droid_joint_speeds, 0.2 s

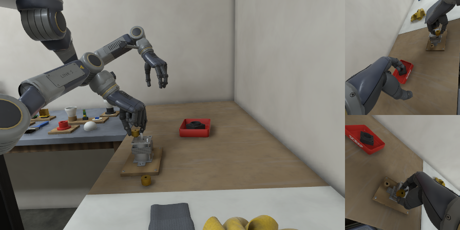R joints -32 43 -56 79 0 -92 71, 360 211 97, -1 1 -100, 97 22 -1, 9, tips 15 30 124, 17 63 126, 7 45 63, -10 42 56, -22 42 51. L joints 107 56 -60 92 85 -95 -52, 321 500 207, 0 0 -100, -88 48 0, 74, tips 15 -2 124, 24 -92 126, 6 -91 126, -10 -40 66, -21 -39 59. Torso joints 628. Base. Camera 692 -389 326, -31 91 -26, 95 30 -6

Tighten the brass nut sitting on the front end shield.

[-0.74, 0.28, 0.47, -0.76, -0.21, -0.79, 1.37, 1.00, -0.001, -0.040, 0.016, -0.007, 0.037, 0.018, 0.000, 0.000, 0.000, 0.000, 0.000, 0.000, 0.000, 0.000, 0.000, 0.00, 0.00, 0.00, 0.01, 0.00, 0.00, 0.01, 0.23, 0.000, 0.000, 0.000, 0.000, 0.000, 0.000, 0.000, 0.000, 0.000, 0.000, 0.000, 0.000, 0.000, 0.000, 0.000, -0.001, 0.000, 0.000, 0.00]
